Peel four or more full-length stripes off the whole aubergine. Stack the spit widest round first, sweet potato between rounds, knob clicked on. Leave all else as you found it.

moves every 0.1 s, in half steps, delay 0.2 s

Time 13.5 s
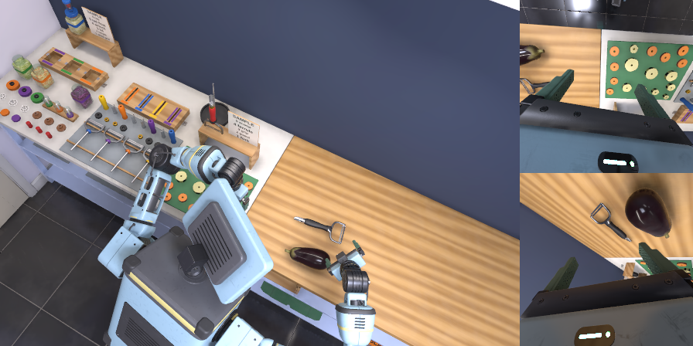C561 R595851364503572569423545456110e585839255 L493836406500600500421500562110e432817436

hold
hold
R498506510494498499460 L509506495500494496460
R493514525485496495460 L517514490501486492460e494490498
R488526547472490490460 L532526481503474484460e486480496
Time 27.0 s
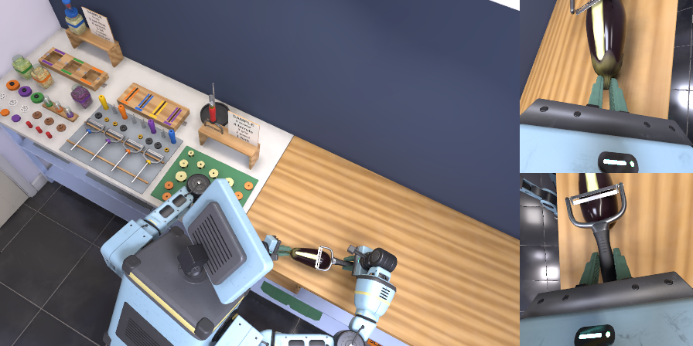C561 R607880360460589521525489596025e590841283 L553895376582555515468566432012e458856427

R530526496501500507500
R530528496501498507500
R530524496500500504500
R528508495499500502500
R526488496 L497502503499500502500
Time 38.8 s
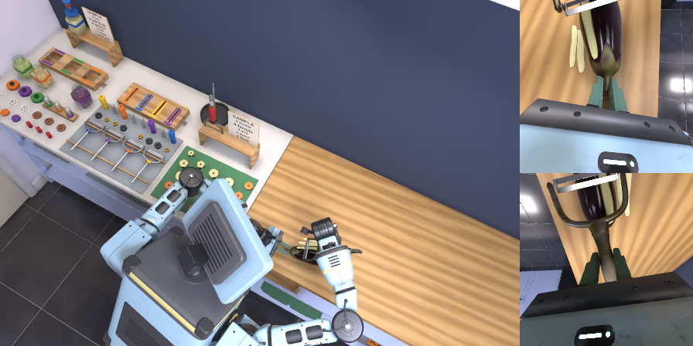C561 R590864368533594498518495598025e587823295 L553897377572565476455516412012e449853433

L499502497467504510500
L499500497473504508500e495510502
L501500498485502504500
hold
hold
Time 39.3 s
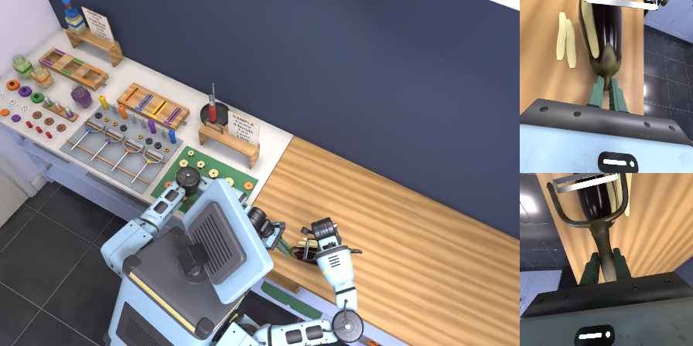C561 R590864368533594498518495598025e587823295 L553897376566561456452489413012e447856434

hold
hold
R491508501505498498500
R482516501511498494500
R470524500517496492500
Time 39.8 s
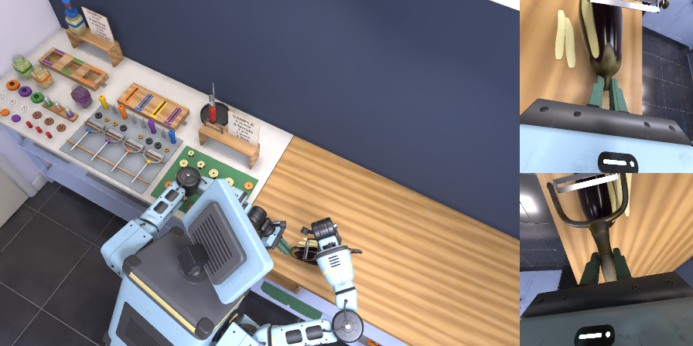C561 R589864368534594500518494598025e587823294 L553897376566562456452489413012e447855434

R460530498522494490500
R460532498522494490500
R467532501519494491500
R480528502511496496500
R493522501504498500500
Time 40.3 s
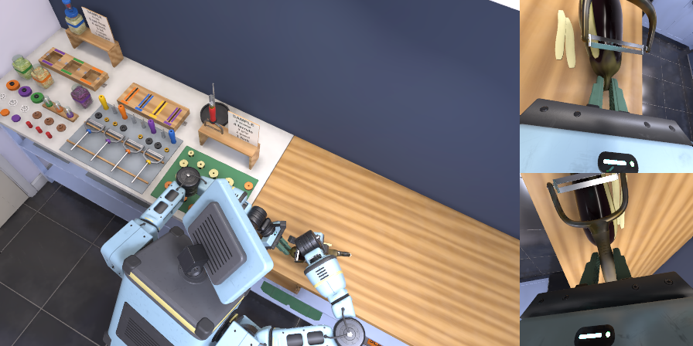C561 R579873369543588519511474596025e588828289 L553897376566562456453489413012e447855434

R499518502e501502498
R502516501
R502510501
hold
hold
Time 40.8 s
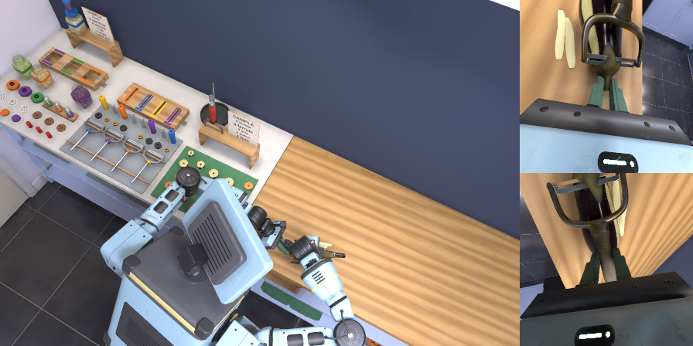C561 R579877369541589521511472595025e589829288 L553897376566561456453489413012e447855434

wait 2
R513498499499498497500
R525494498499494497500
R536494498500494500500
R540496498501496503500
R542498494500500504500
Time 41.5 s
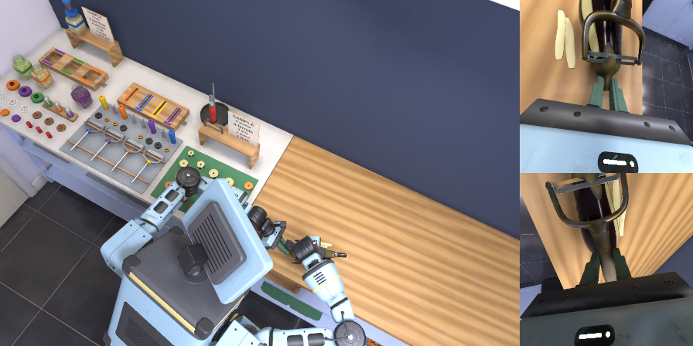C561 R581876369539589523508472596025e589830285 L553897376566562456453489413012e448855434

R540500493501500507500
R539500495501500507500
R541500496501500507500
R541500496499500506500
R542502494499500506500
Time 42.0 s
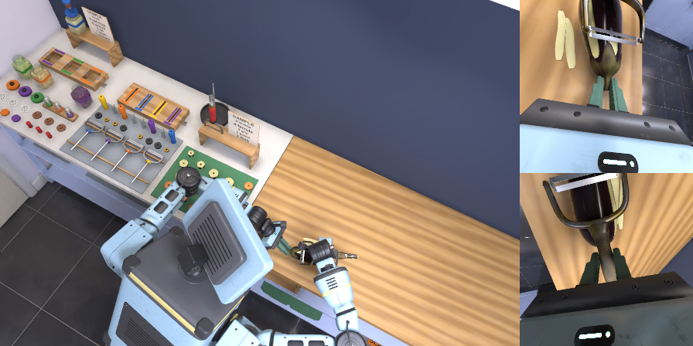C561 R591875368531592525508471595025e589832279 L553897376566562456453489413012e448855434

R539504495501500507500
R539508495501500507500 L497502501500502500500
R539510495501498509500
R538514497502498512500
R538516499502500512500e500504496
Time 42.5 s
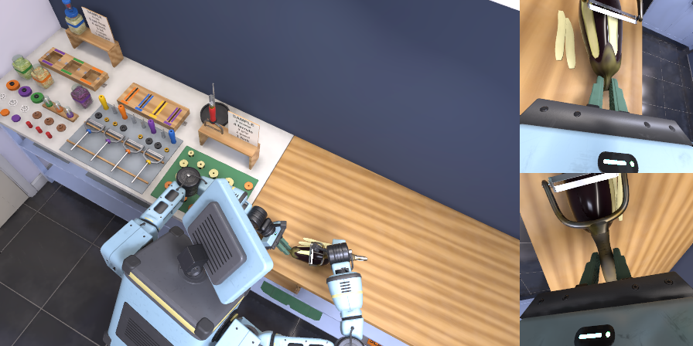C561 R600876367521594527510471595025e589835275 L553897376565562456452488413012e448855434

R536518498502500512500e500502500
R536520498500498511500
R536522498500498511500
R533524499500498511500
R530526500501500509500
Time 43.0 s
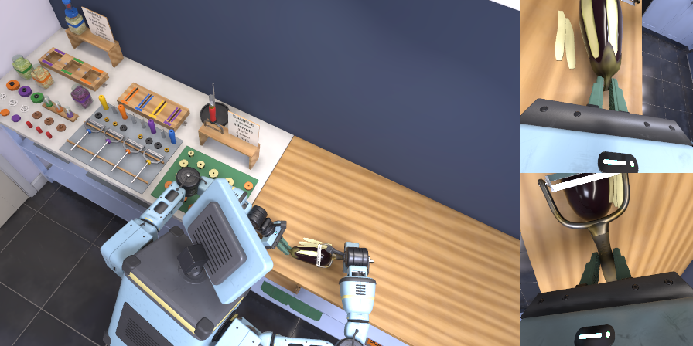C561 R608880366506595529512470595025e589836276 L553897376565561456452488413012e448855434

R530526500501500509500
R530524500501498509500
R533520499500500504500
R533512499499500502500 L498502499497500501500
R522486501 L496502498488502503500
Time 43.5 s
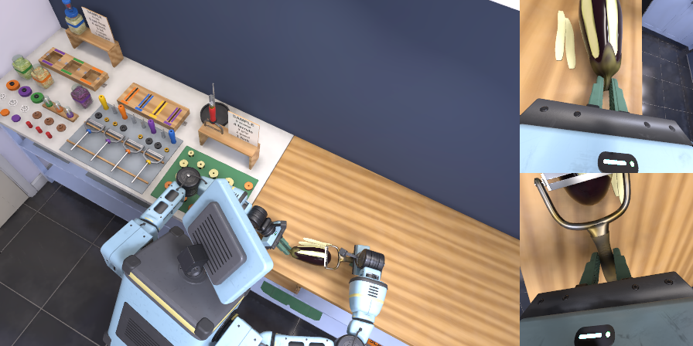C561 R617887366495595530514471595025e590839279 L553897376566561456452489413012e447855434

R509458499 L497502497477504508500
R497442501 L497502497467504512500
R488442502499502497500 L498502495460504513500
R479454504495502487500e496472498 L500502496456506511500
R472470505491502476500 L501502494458506512500
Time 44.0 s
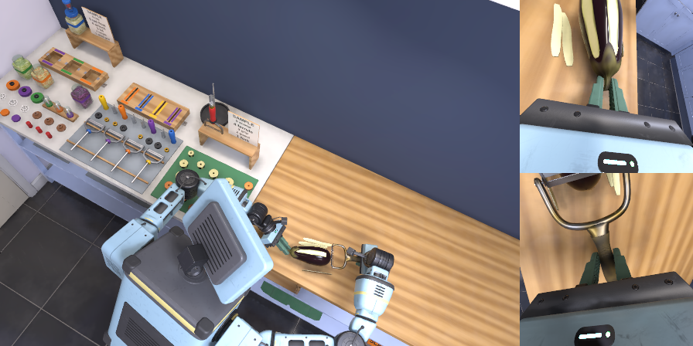C561 R619878366494595530513471595025e590836281 L553897376561555443452469418012e446865433

R461480505489504471500 L500500496463504510500
R454486506487504468500 L500498496470502509500
R449490508486502468500 L501500498482502505500
R446490509486502468500 L501502498
R447492507486504466500
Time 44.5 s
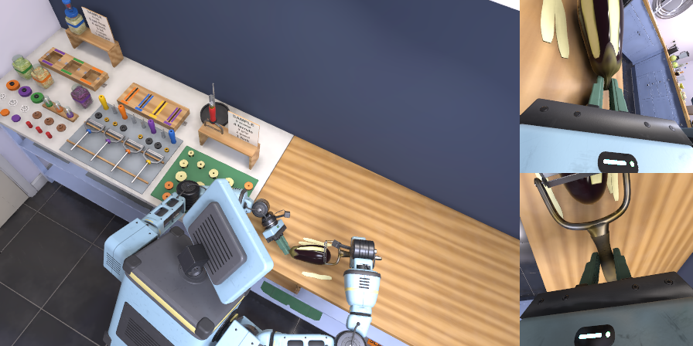C561 R609871367519596520510478597025e589830282 L552897375554538425453439436012e446877428

R451494507486504468500
R465504505490502478500
R480516502494502489500
R491524501
R497522501e500502504 L500500500500500500510
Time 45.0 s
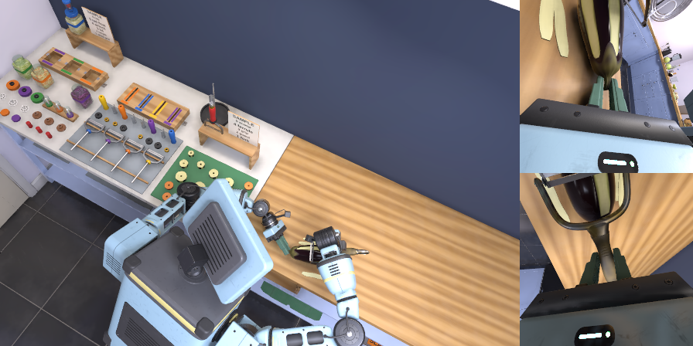C561 R597871369544589508508487599025e588827290 L552897375553538424453438437012e446877428

R501514498
R503508499
R503506499
L502500501503500499500
L501500503509502495500
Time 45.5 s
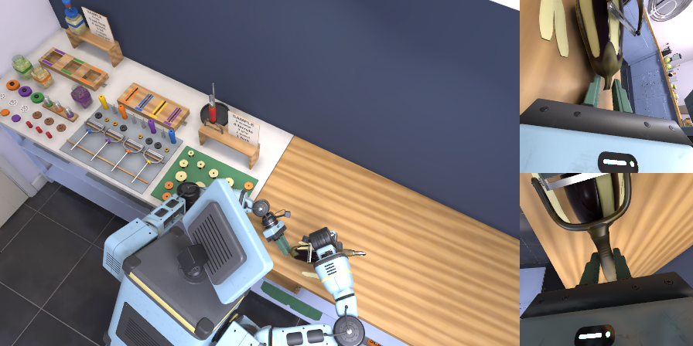C561 R597874369544590508509487599025e588827290 L552897375553537424453438437022e446877428

L499500502518502493500
L501502503537496490500
L501502503552490490500
L501500503554486491500
L502500505550484489500
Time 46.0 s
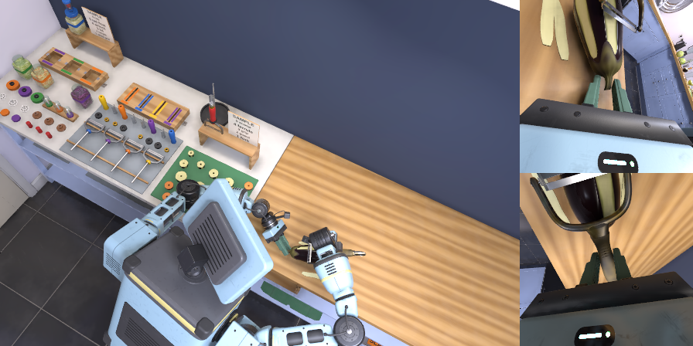C561 R597874369544590507509487599025e588827290 L553898376557549434451456425022e446868432

L502502505546484489500e517396505
L499500502541486491500
L499500502538486492500
L501502503534486491500
L505498504528490490500
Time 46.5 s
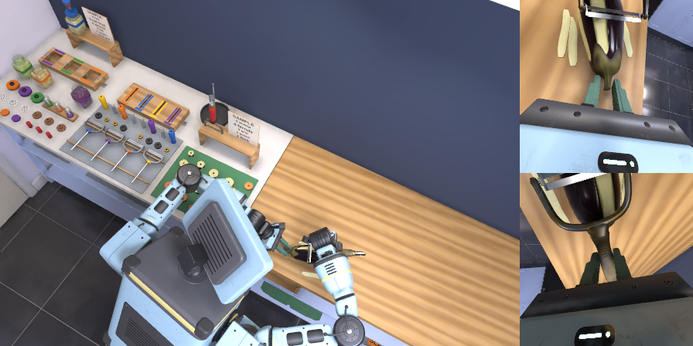C561 R596874369544590507509487599025e588827290 L552898376570564468460498408022e450847433

L503498503520492493487
hold
hold
hold
R502496501
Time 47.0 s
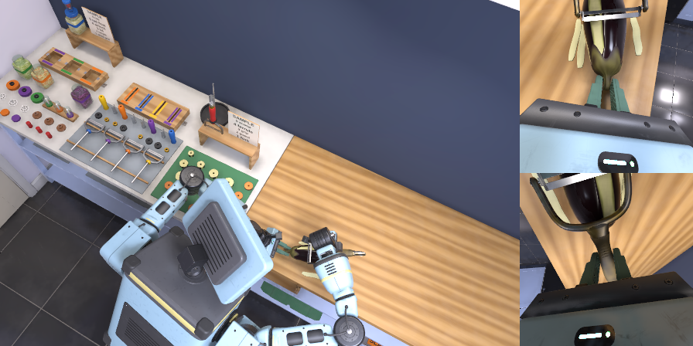C561 R596874369544590507509488599025e588827290 L553898377576564486468518407013e452849432

R502486501
R495470502501500494500 L501500498495502502496
R481458503497500486500 L501500498485502504500e497490503
R472458503496500479500 L499502497473504508500
R474466504498500480500 L499502497463504510500
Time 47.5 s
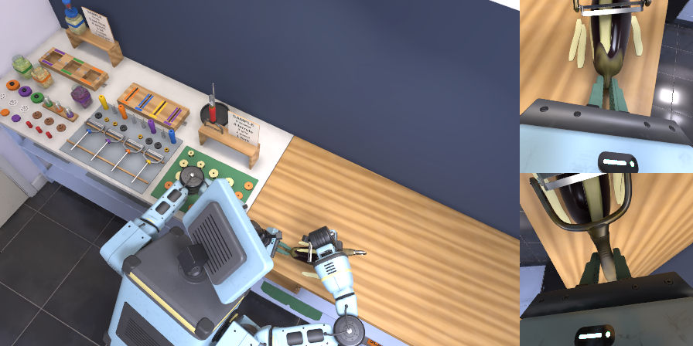C561 R596870370547588507508488599025e588824292 L553898376575564483467514407012e451848433

R481478503497500486500 L499500497466504509500
R491490501499500493500 L499500497481502505500
hold
hold
hold
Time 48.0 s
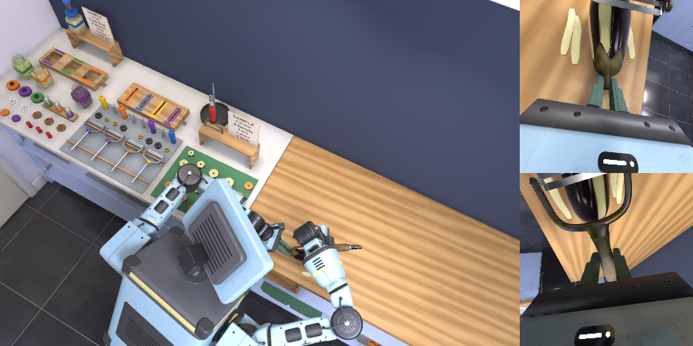C561 R591864370559581505507489599025e586821296 L553898376570563466465489407012e449848434

hold
L499502497480504507500
L500502496460506511500e488542503
L499500497456504511500
L499500497458504512500
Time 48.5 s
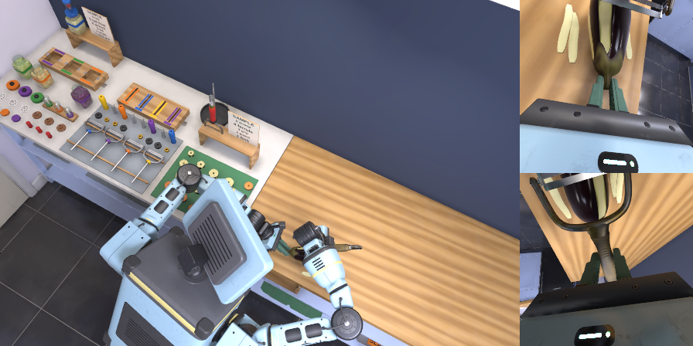C561 R591864370558581505507489599025e586821296 L553898375566560456463475411012e448852434

R500500500 L499500497462504512500
L500500496468504508500
L500500496481502505500
hold
hold
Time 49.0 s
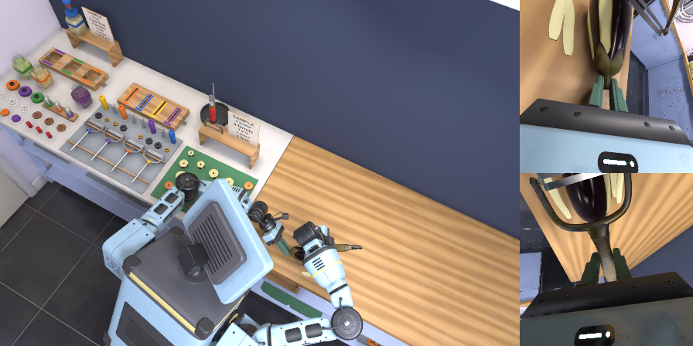C561 R591864370558581505507489599025e586821296 L553897375560549436464445424012e445867433

hold
hold
R492506499504500500500
R480514496508502497500
R467524495513504495500e501502498
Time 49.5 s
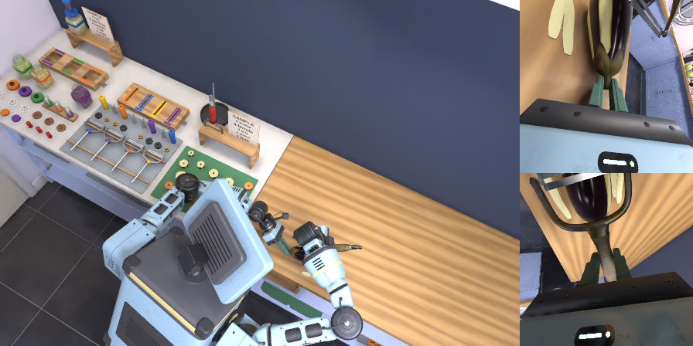C561 R590864370559581506507488599025e586822296 L553897375560549437464445424012e445867433

R459532493517504492500
R459532493518504493500
R467530496516502494500
R481526498510502498500
R493522501
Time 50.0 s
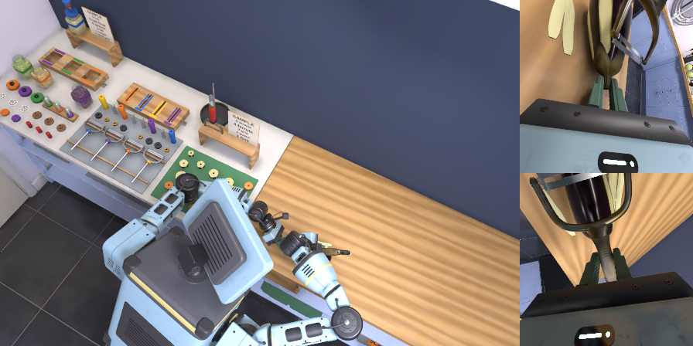C561 R581872369564575515509473596025e587824296 L553897375560549437464445424012e445867433

R499520502500500500500
R502516501
R502510501
hold
hold
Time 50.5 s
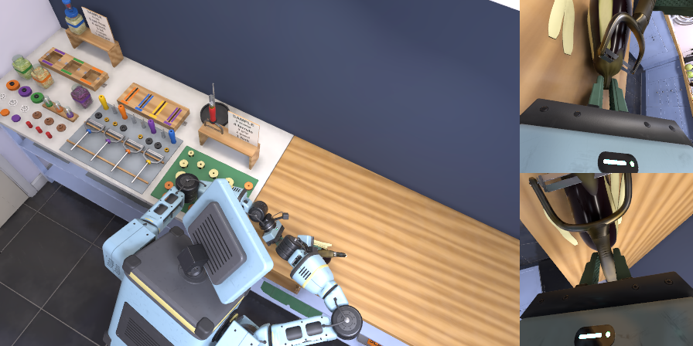C561 R579877369564575516509472595025e587827297 L553897375560549437464445424012e445867433

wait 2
R513498499499498497500
R524494500499494497500
R536494498500494500500
R538496497501496503500
R541496496500498504500 L497502501500502500500
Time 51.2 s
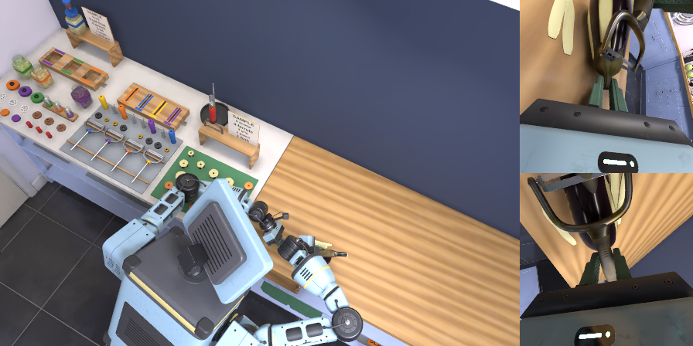C561 R582876370562576519506472596025e588827293 L553897375560549437465445424012e446867433

R541498496501500507500
R539498495501500509500e503502468
R537500494501500509500e501500472
R537500494501500507500
R539500495501498507500
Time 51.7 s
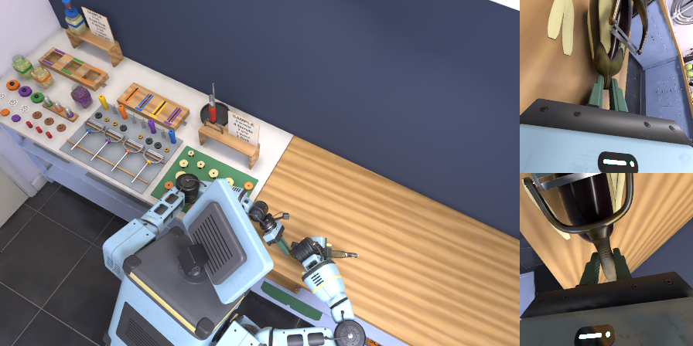C561 R592876368555581521507471596025e589829285 L553897375559549436464445424012e446867432

R539502495501498509500
R539506495501500509500
R538510497501500509500
R537514496502500512500
R537516496502500512500
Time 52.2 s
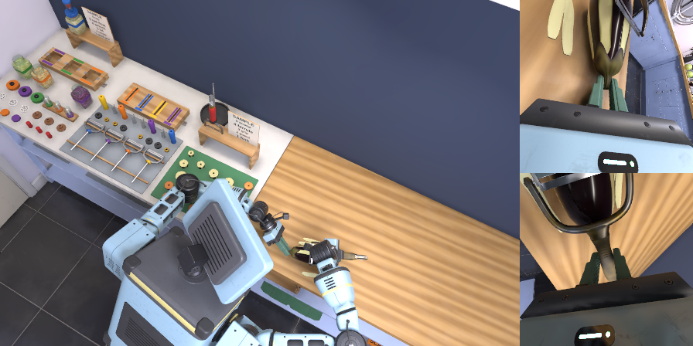C561 R601876367545586523508470595025e589831279 L553897375560549436464445424012e446867432

R536518498502498512500
R538520497500498511500 L497502501
R536522498500500511500
R533524499500500511500
R531524498501498509500
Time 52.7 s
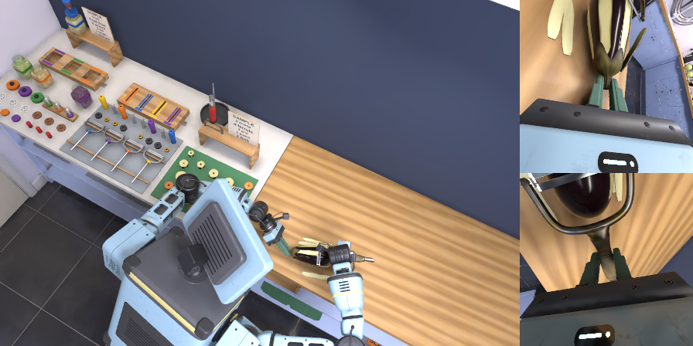C561 R609880367532591525511470595025e589834276 L553897375560549436464445424012e446867432

R531526498501498509500
R531526498501500509500e500504504
R533524499500500504500
R533516499500500500500
R525492498500500500500
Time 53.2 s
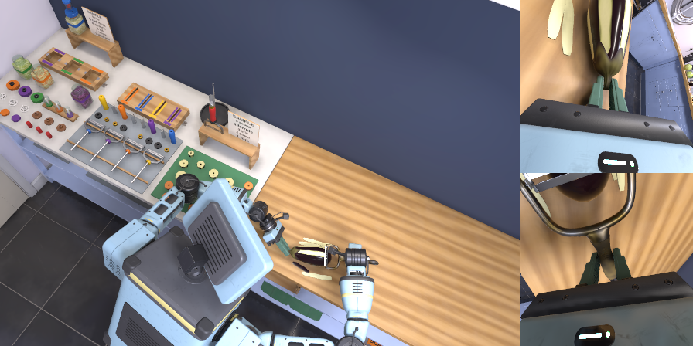C561 R616886366520594527513470594025e590836276 L553897375560549436464445424012e446867432

R513464499
R506456501
R502468501
R502484501
R502494501
